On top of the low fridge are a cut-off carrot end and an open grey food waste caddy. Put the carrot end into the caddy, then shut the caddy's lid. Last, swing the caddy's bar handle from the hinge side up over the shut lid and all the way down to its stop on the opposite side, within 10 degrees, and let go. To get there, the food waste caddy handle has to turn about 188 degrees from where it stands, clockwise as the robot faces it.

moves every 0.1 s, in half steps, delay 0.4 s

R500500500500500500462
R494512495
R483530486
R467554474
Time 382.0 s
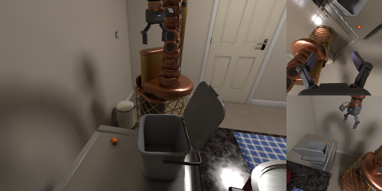C531 R512533421500600500415500447096e534475475

R454574464500498500500
R448586459
R445590456498496501500
R446590458
R446590458
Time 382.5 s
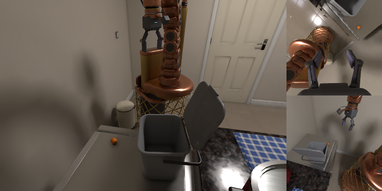C531 R508541418500600500415500447069e531477472

R445590456499498502500
R446590458499496502500
R446588458
R446592458498498501500
R447592455498496501500
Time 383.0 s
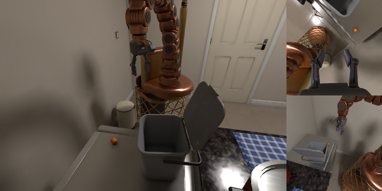C531 R494564407501600501417501445058e519486459

R448590457
R446590458497498503500
R446590458497498503500
R448592459
R448592459499496502500
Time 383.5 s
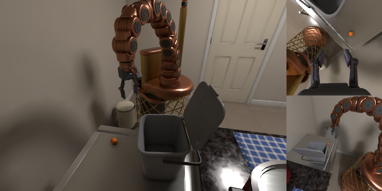C531 R480588396501600501418502442058e506500444

R448594459
R451594460
R459580468
R473564479498498501500
R484534488
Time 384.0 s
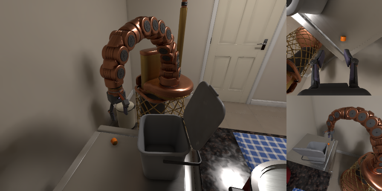C531 R466611385501600501420501440058e494518430

R494516493
hold
hold
R498498501
hold
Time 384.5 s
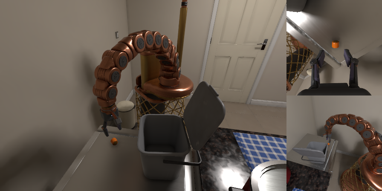C531 R458628379501600501420501440058e487534421

hold
R500514500
R498538499
R498560499
R496572499
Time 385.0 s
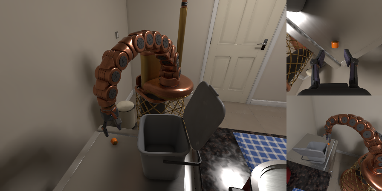C531 R458627379500600500420500440058e487534421

R498566501
R498554501
R500534500
hold
hold
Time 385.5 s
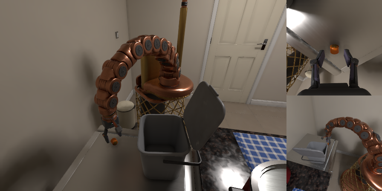C531 R457642378501600500420501440058e485543418

hold
hold
R501500502500500500468
hold
hold
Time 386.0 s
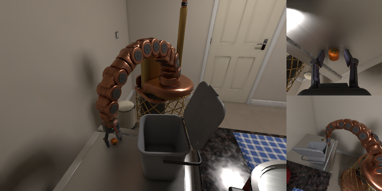C531 R457646378500600500420500440058e484546417

hold
hold
hold
hold
hold
R502500499500500500495
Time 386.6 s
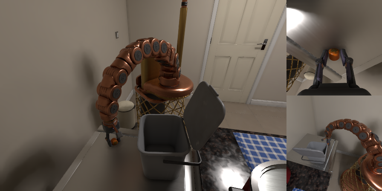C531 R457646378500600500420500440034e484546417

hold
R500500500
hold
hold
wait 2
R501478498
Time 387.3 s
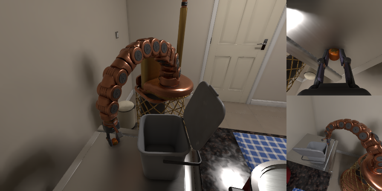C531 R458646378500600500420500440030e484546417

R503454495
R511426488500502500500
R519410480
R527402471500504500500
R534402467500504500500
R542404465500504500500
R550410464502504499500
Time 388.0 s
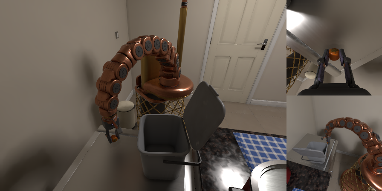C531 R458638377500600500420500440030e486540418

R557416458502504499500
R565422458500504500500
R573430458499504498500
R577436457499504498500
R584450459502504499500
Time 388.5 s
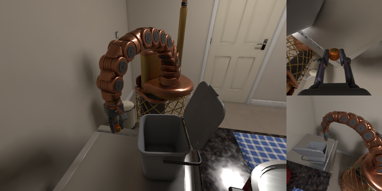C531 R469610368499600500418499443030e499525416

R589458457500506500500
R596470457
R599482460501504498500
R599494462
R594504466500504500500
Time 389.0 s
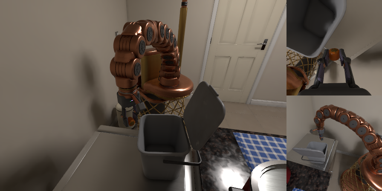C531 R486595359499600500416499446030e510521412

R574510476
R552510485
R526506495
R508502500499500498500
hold
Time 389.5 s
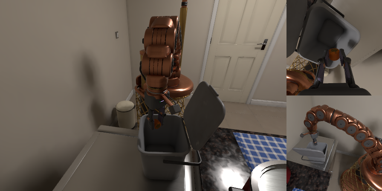C531 R514591348499600500414499449030e528522404

hold
hold
R500520500
R500544500
R499572498
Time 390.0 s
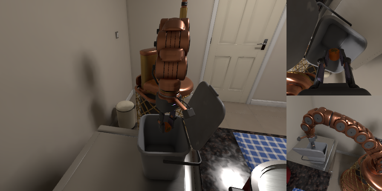C531 R518592347500600500414500450030e530522404

R500590500
R501604502
R502602499
R502604499
R502602499
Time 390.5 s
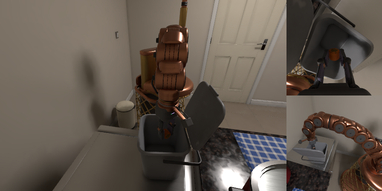C531 R518606346500600500414500450030e529527402

R501598502
R501588502
R501564502
R500542500
R500522500
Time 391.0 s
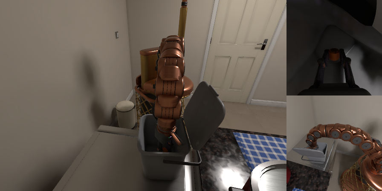C531 R518633346500600501414500450030e528540397

hold
hold
hold
R501500502500500500525
hold
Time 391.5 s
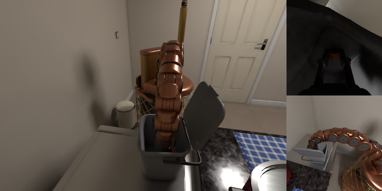C531 R518643346500600500414500449030e528546395

R500500500
hold
hold
hold
hold
hold
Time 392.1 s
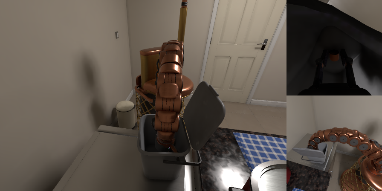C531 R519643346500600500414500449042e528546395

R500488500
R500466500
R500436500
R500408500
R500392500
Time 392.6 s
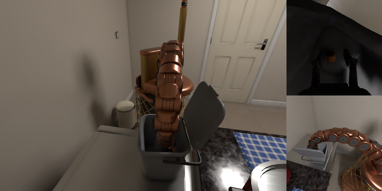C531 R519643346500600500414500449055e528546395

R499386498
R500388500
R500388500
R502386499500502500500
R504386499498508499500
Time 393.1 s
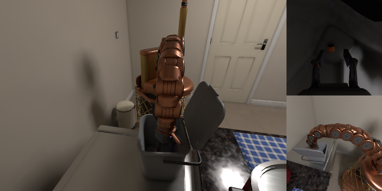C531 R519625347500600499414500449055e529535399

R511388501493516496500
R520392503487526491500
R531398506486530489500
R537402506486532487500
R543406506486532487500
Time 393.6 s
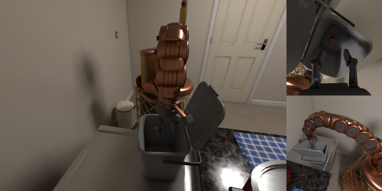C531 R519593346501600497412499453055e530519406

R548412507486534487500
R554418507485532486500
R563418509485532484500
R571430508487530483500
R579448508492526486500
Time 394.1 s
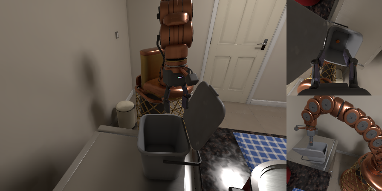C531 R528567348508598483402504479055e534505418

R578476510495518489500
R571506506
R549532504
R528552504499500498500
R509554502e510506505
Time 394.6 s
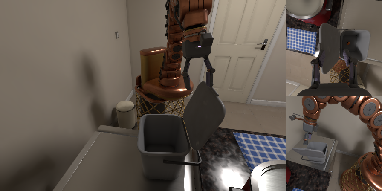C531 R546550350514594470401516504055e541495429

R495550504
R487536500
R494518502
R498504499
hold
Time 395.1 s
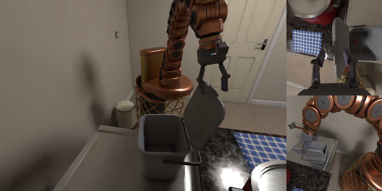C531 R556558351515594468402517506055e546495430

hold
R478490502499500496500
R455480503499500490500
R428476504499500482500
R416480504500500477500
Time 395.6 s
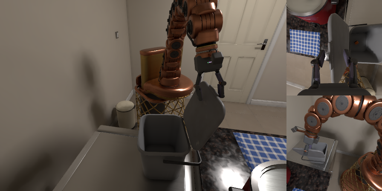C531 R554563351515594468402518506055e545496430

R404488507500500477500
R404500505500500477500
R407516504500500477500
R411534503498500478500
R418548503498500478500
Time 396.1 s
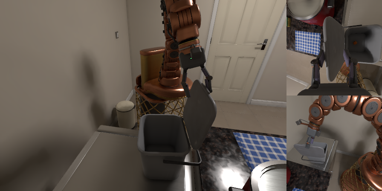C531 R539559352528590467405531506055e526498432

R423558506500500477500
R433566505500500477500
R445566504498500480500
R457568502499500484500
R465564502500500485500
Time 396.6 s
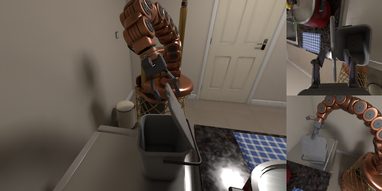C531 R517564353544583466413548505055e507507431

R473556502
R479552500
R484544501500500500500
R480536502
R480528502
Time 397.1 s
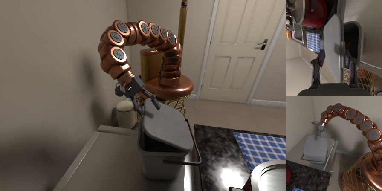C531 R502583354559573466423564504055e491527427

R480526502
R484526501
R484526501
R488522501
R490520501
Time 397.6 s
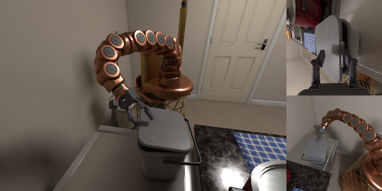C531 R497593355559573466424564504055e488533425

R494520500
R498520501
R500518500
R501516502
R502514501
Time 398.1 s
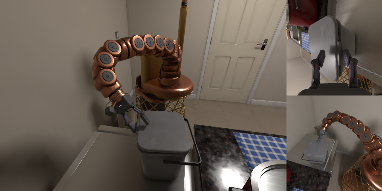C531 R494599355559573466423564504055e486538424

R502508501
R501494502
R495484504
R488478508
R483484511
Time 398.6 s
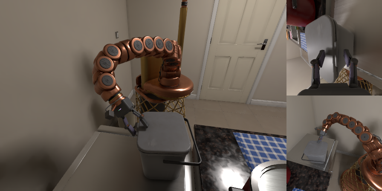C531 R493603355559573465424565504056e486539424

R486492508
hold
hold
hold
R501480510500502508474
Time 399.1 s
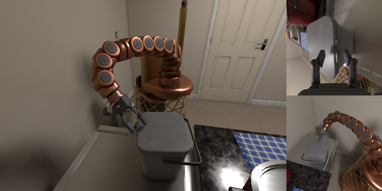C531 R491600356559573466423564504055e485538425

R504462522501502518500
R517448528504500526500
R527452528505500532500
R534448530506500534500
R545444533506502540500
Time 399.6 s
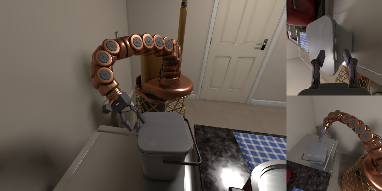C531 R490597358556575465421561505054e485536426

R558446533506502548500
R575454536508500556500
R584466536512500561500e661422522
R593482533513502565500e676448511
R600498529511502566500e685476500
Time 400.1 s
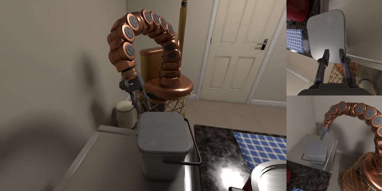C531 R499584366530590469406534508029e497512438

R599516523511500566500e690504488
R595532518513502567500e688534474
R594544514515502566500e684560460
R590554509515502564500e685586456
R582560503512502561500e672606455
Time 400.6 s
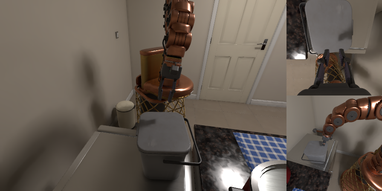C531 R523578374475594477403476509029e538495443

R571566502512504555500e650620458
R565566500512504549500
R558566500511504545500
R554564499510502541500
R541556498507502531500
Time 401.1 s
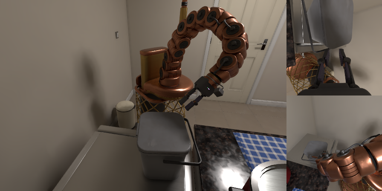C531 R545591377426566487433426505029e586512435

R530544497504502522500
R516528497503502512500
R506512500502500506500
hold
hold
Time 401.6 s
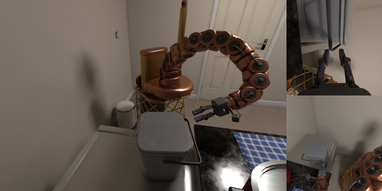C531 R559607377407537493463407500029e611543425

hold
hold
R485504498
R470510496
R458512498
R456512498
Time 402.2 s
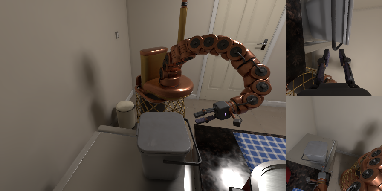C531 R561609377406533494467406499029e613549423

R460510497
R468506497501498498500
R479486500499494490500
R490466501496488480500
R496454501493482469500
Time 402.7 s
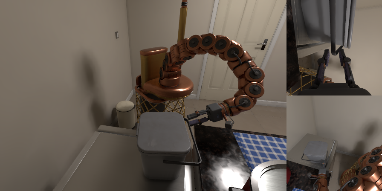C531 R552612376406533494467406499029e609549422

R493452504493478462500e454386557
R490450503490478459500e436382558
R487454506489478457500e422390561
R483452505489480457500
R476450503488480453500
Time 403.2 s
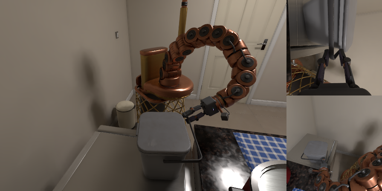C531 R548605376414548484452412498029e605538428

R466450504485482448500
R456448505484486444500
R448454507485490442500e328436561
R439456505484494440500e322456561
R432458503484498440500e316476556
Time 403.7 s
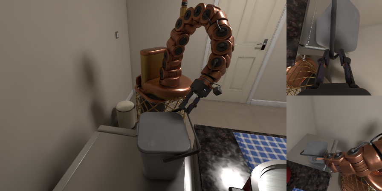C531 R542591377448576462419441493029e576505447

R428468504487502441500e317500550
R424478504491506442500e325520543
R418488505495510441500e335540536
R413500503499512440500e348556528
R414512505501514441500
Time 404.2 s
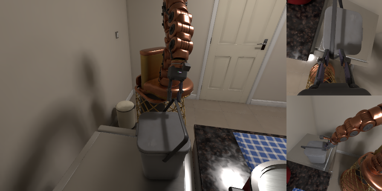C531 R527581378494586449401489494029e530495462

R418526503505514444500
R423540502508512450500
R432552501511510453500
R440562501514508454500
R450566500514506456500
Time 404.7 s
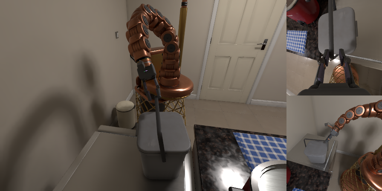C531 R505582380533578446409541504029e491511469

R462570499513504459500
R476564497512502463500e466558441
R486560496512498469500
R493558498510496470500
R497550497507496473500e481560451
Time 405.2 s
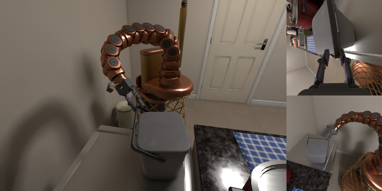C531 R490595380557565450432572515029e476530465

R502540499506494477500e479546456
R501526498504496486500
hold
hold
hold
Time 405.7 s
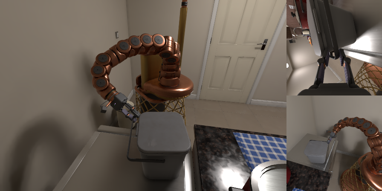C531 R487609380574550455454586520029e470547451

hold
R483490507500500500533e488494501
R465478516500498500500e476486505
R447464524500498500500e465476510
R443450527500496500500e465468515
R451432525e467458516
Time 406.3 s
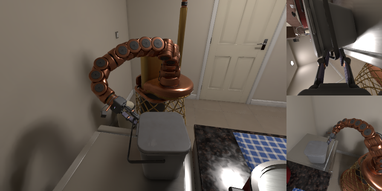C531 R487611380577547457457588520029e468550447

R465424516e478452517
R481432512e486456515
R488452508e491468511
R493474504
hold
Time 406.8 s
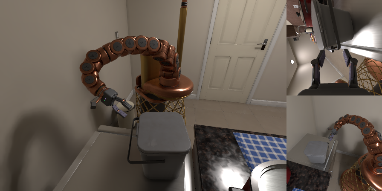C531 R474599386577548458456588520062e460541451

hold
hold
hold
hold
hold
